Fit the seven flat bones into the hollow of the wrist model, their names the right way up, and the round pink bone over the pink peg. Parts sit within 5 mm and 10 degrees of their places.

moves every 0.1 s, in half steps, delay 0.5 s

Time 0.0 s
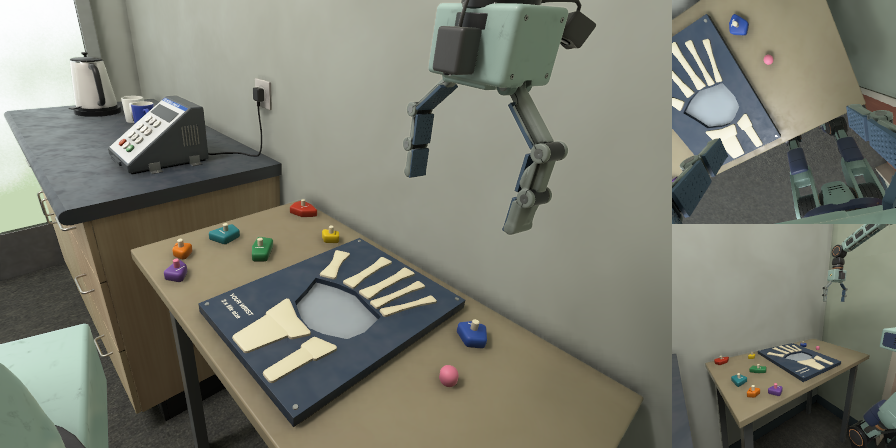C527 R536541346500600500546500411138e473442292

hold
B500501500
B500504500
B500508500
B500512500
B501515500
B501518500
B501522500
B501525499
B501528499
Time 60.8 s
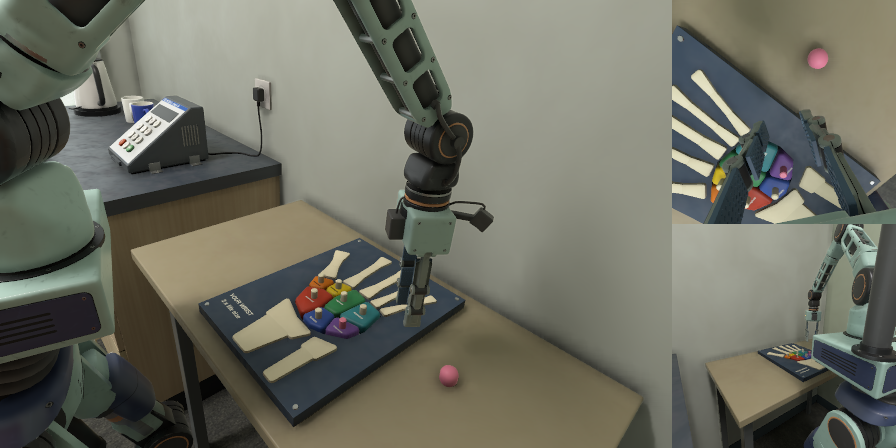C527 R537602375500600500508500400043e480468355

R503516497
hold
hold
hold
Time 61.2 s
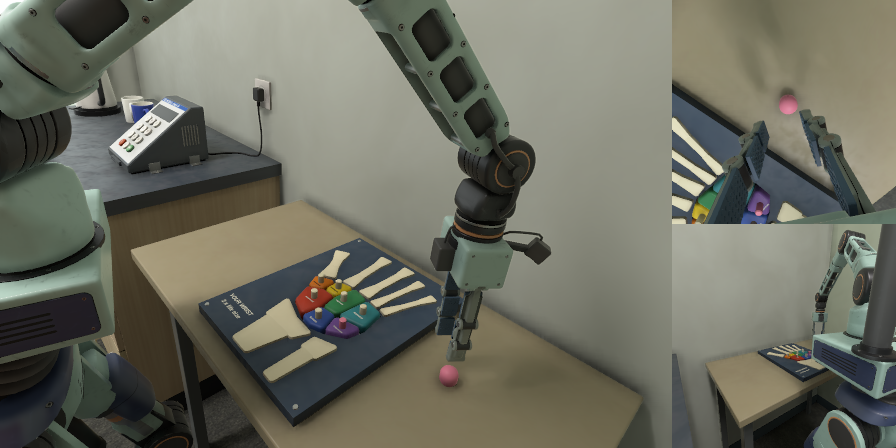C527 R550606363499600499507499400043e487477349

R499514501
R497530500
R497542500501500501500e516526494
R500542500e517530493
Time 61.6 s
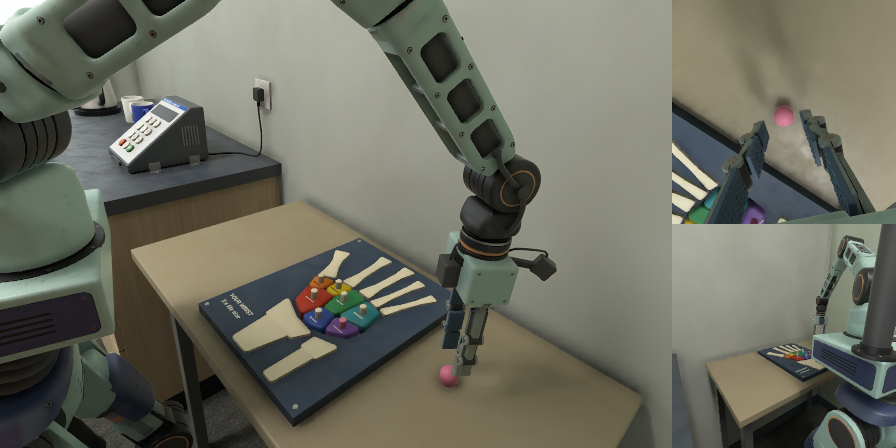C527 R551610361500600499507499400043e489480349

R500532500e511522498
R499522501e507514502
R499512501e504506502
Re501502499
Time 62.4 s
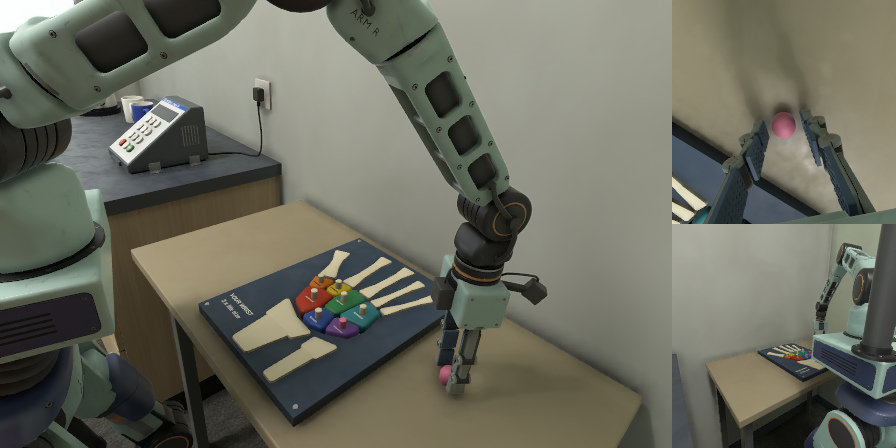C527 R551621361499600500507500400043e493486348

hold
hold
hold
hold
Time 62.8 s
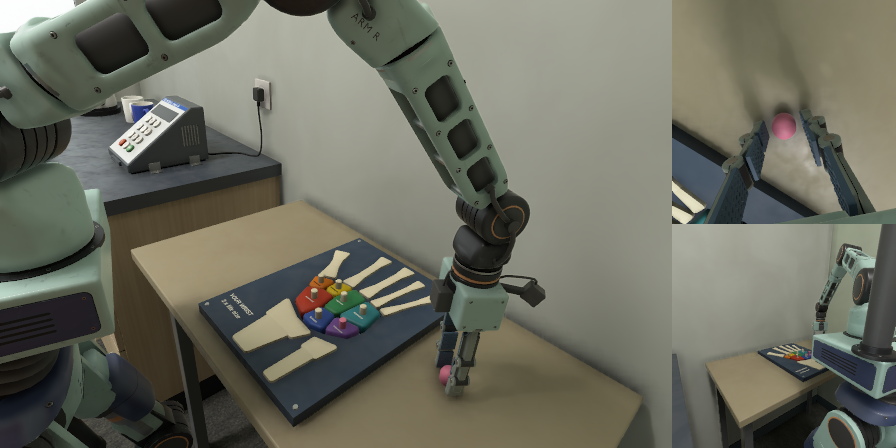C527 R551621361500600500507500400043e493487348

R500488500500500500504
R500474500
R496450501
R488434505
R468434518
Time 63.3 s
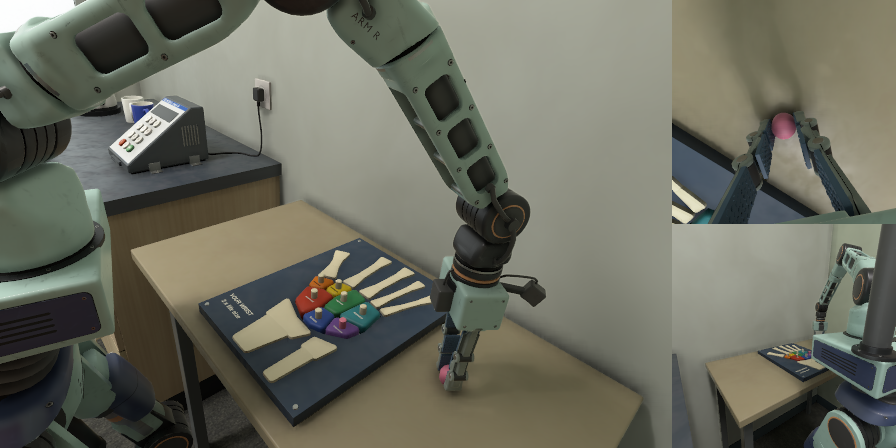C527 R551621361500600500507500400027e493487348

R441450530
R422470539499500501500
R412486543
R409496545
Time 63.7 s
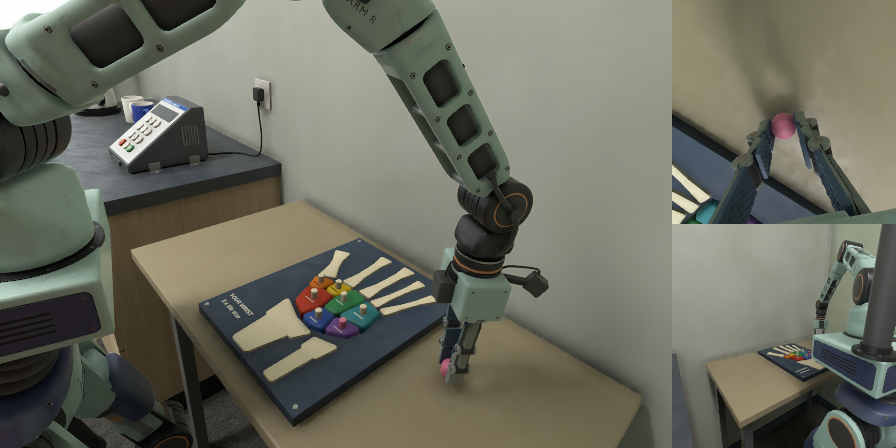C527 R551617361500600500507500400027e491483348

R409496545
R412498543
R415500540
R433508533
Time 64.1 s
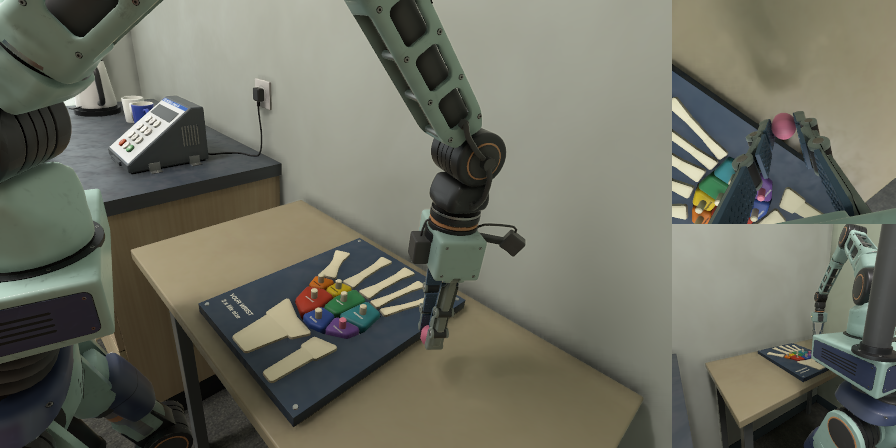C527 R539604367500600499507499400027e482470351

R452516524
R472522514
R487520506
R494512502
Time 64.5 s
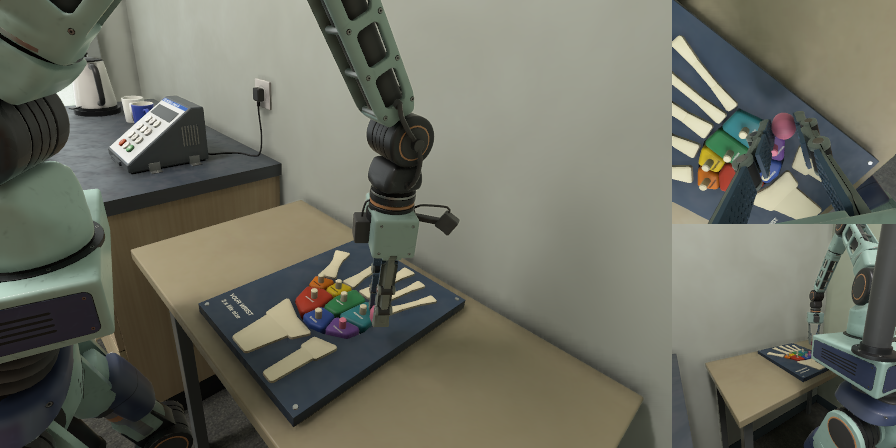C527 R523603376500600499507499400027e473461358

hold
hold
hold
R501506499
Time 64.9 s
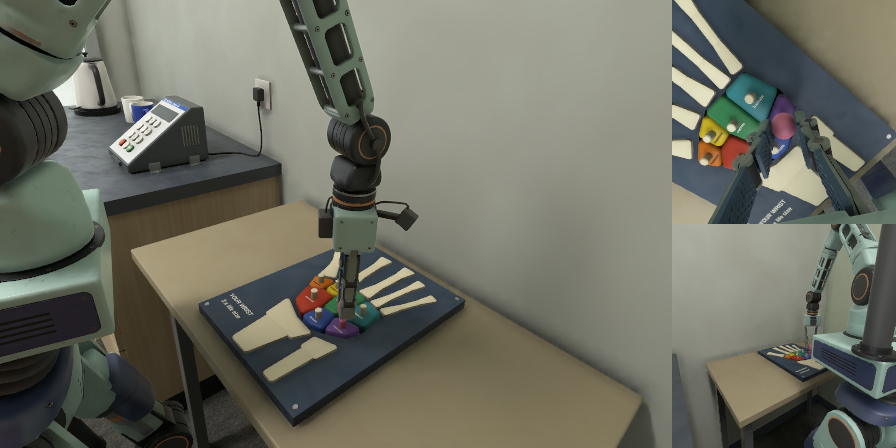C527 R510605382500600499507499400027e470459363

R503514497
R501520499
R500520500
R500518500
R501512501
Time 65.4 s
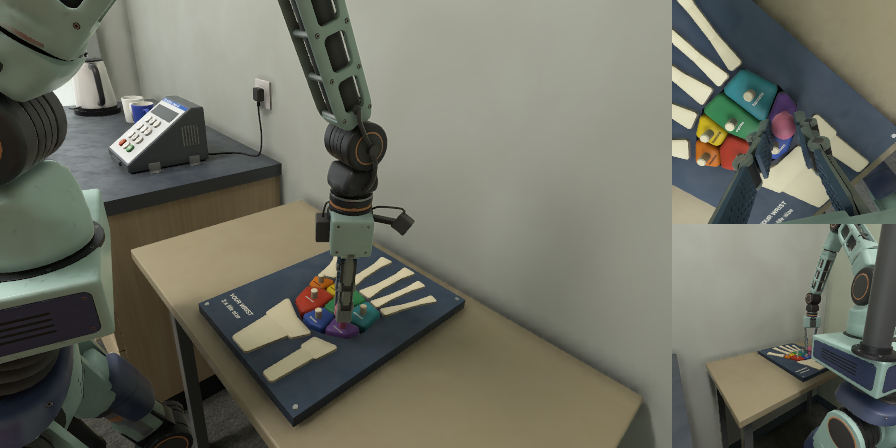C527 R508608383499600499507499400027e471460364

R500510500
hold
R500504500
R500502500
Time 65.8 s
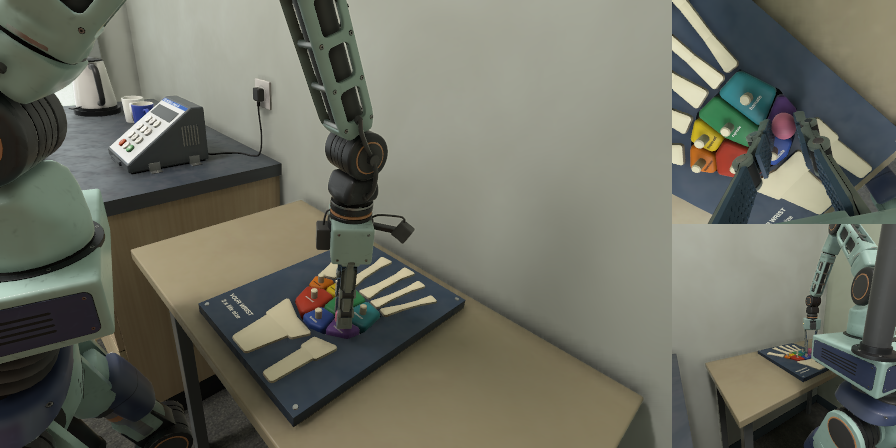C527 R509611382499600499507499400027e474463364

hold
hold
R500502500500500500513
hold
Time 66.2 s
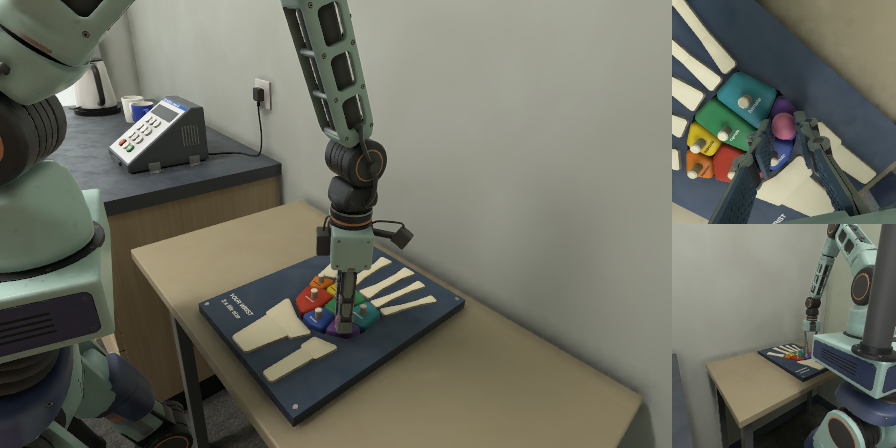C527 R509613382500600499507499400027e475464365

hold
hold
R500494500
R500484500
R500464500
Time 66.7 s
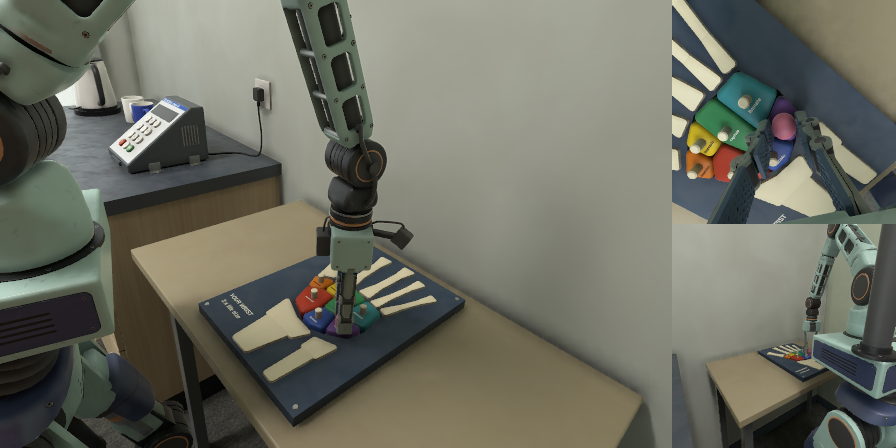C527 R509614382500600499507499400035e475464365

R499442499
R500426500e455458473
R500422500e451460474
R500434500e457468482
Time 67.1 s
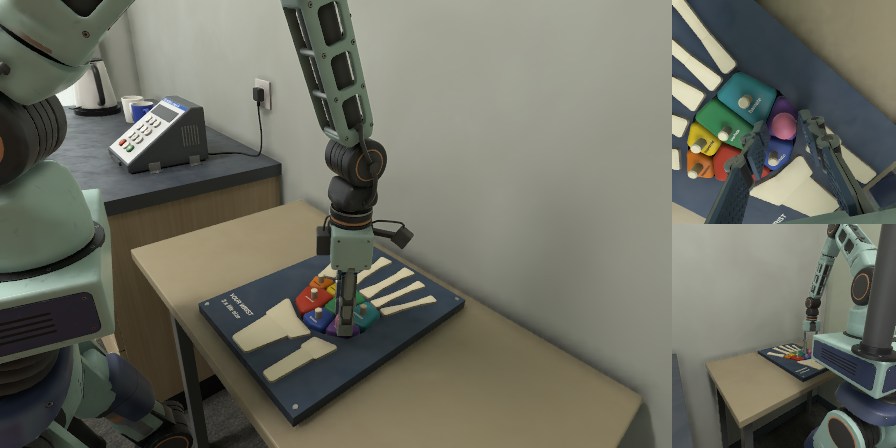C527 R509613382500600499507499400040e475464365

R499456501
R501478501
R501492501
hold
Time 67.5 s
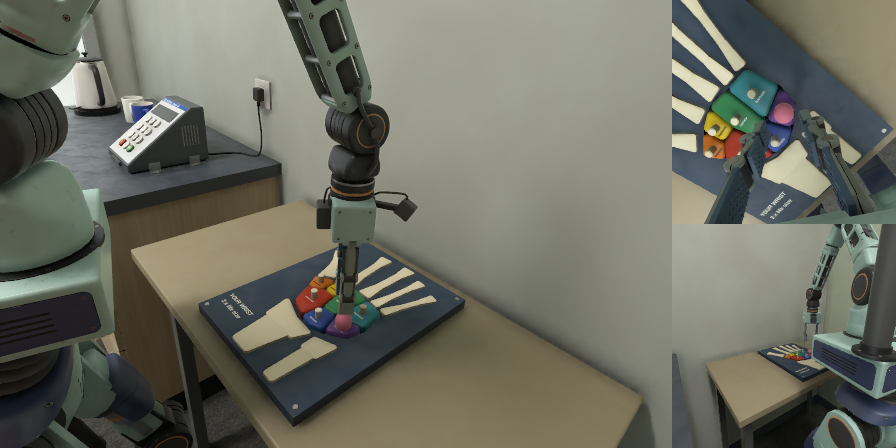C527 R509600382500600499507499400040e468457361

hold
hold
hold
hold
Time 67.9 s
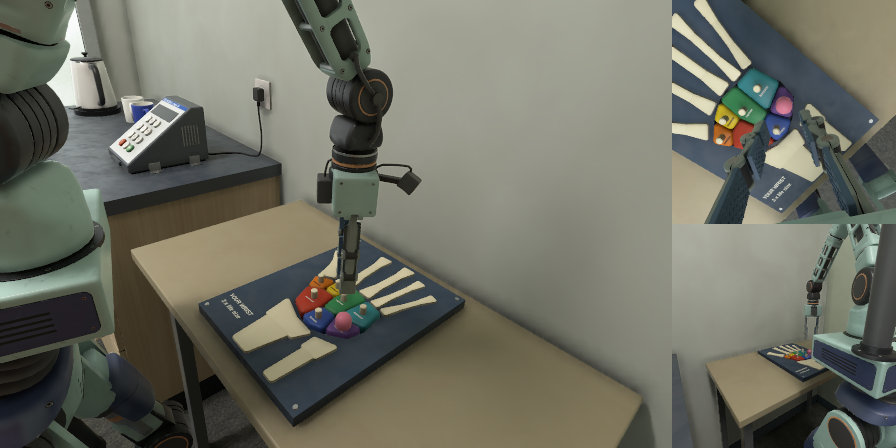C527 R509591383500600499507499400040e461452359

hold
hold
hold
hold
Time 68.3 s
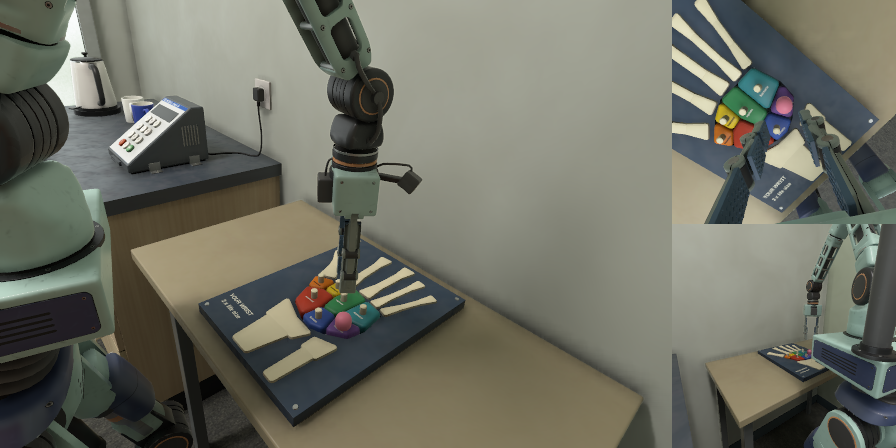C527 R509591383500600499507499400040e461452359

hold
hold
hold
hold
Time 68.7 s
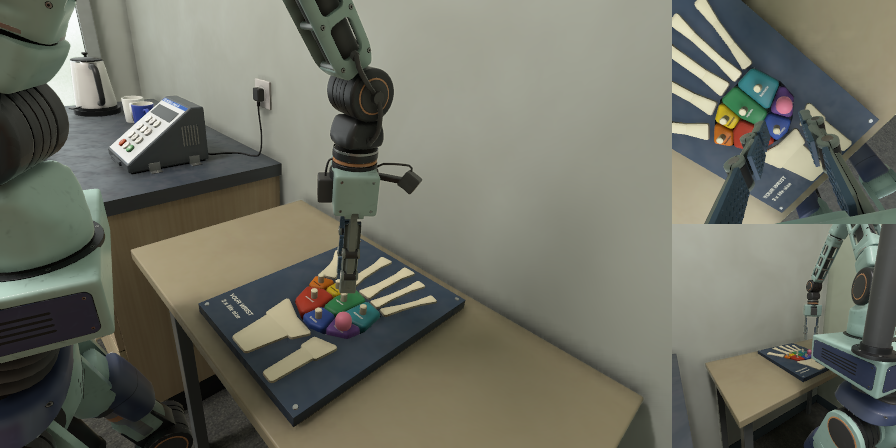C527 R509591383500600499507499400040e461452359

done
